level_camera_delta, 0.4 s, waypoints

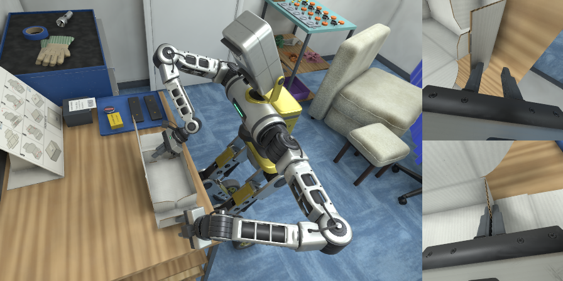R -150 854 689, -73 63 -27, -34 0 94, 2. L -14 809 358, -51 79 33, 28 52 -81, 34. Base. Camera 902, 8 73 68, 99 -10 0

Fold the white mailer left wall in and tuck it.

R503504499502500503498 L475483572506501503527
